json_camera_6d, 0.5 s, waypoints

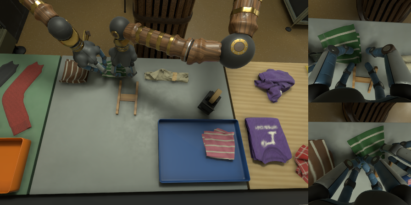R -278 -178 871, 27 36 90, 68 59 -44, 7, tips 0 -5 181, 10 3 177, 1 21 174, -7 6 182. L -160 -178 881, -12 37 92, 66 -67 35, 58, tips 0 39 178, 39 0 179, -1 -39 179, -39 0 179. Base. Camera 800, 7 -37 -93
{"right": {"position": [-0.278, -0.178, 0.871], "rotation": [0.686, -0.723, 0.084, 0.677, 0.592, -0.438], "gripper": 0.007, "thumb": [0.000, -0.005, 0.181], "index": [0.010, 0.003, 0.177], "middle": [0.001, 0.021, 0.174], "ring": [-0.007, 0.006, 0.182]}, "left": {"position": [-0.160, -0.178, 0.881], "rotation": [-0.744, -0.648, 0.163, 0.658, -0.668, 0.347], "gripper": 0.058, "thumb": [0.000, 0.039, 0.178], "index": [0.039, 0.000, 0.179], "middle": [-0.001, -0.039, 0.179], "ring": [-0.039, 0.000, 0.179]}, "base": [0.000, 0.000, 0.000]}

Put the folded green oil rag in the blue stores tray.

{"right": {"position": [-0.279, -0.178, 0.871], "rotation": [0.687, -0.722, 0.083, 0.676, 0.592, -0.438], "gripper": 0.000, "thumb": [0.000, 0.023, 0.161], "index": [-0.022, 0.000, 0.154], "middle": [0.000, -0.002, 0.160], "ring": [0.034, 0.000, 0.152]}, "left": {"position": [-0.158, -0.174, 0.888], "rotation": [-0.752, -0.632, 0.188, 0.655, -0.682, 0.325], "gripper": 0.058, "thumb": [0.000, 0.039, 0.179], "index": [0.039, 0.000, 0.179], "middle": [-0.001, -0.039, 0.179], "ring": [-0.038, 0.000, 0.179]}, "base": [0.000, 0.000, 0.000]}
